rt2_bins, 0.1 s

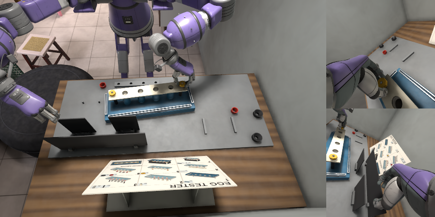R 649 -243 234, 0 0 -100, 53 85 0, 38, tips 15 20 124, 24 73 126, 6 74 125, -10 40 66. L 467 257 143, 1 0 -100, -15 -99 0, 24, tips 15 -26 125, 24 -65 126, 7 -65 126, -10 -41 66. Base. Camera 966 133 797, -49 4 -87, 6 100 1

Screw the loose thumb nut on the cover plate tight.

0 128 128 128 128 128 128 152 128 128 128 128 128 128 128 128 128 128 128 128 128 128 128 128 128 128 230 128 124 127 128 130 127 128 129 127 128 128 128 128 128 128
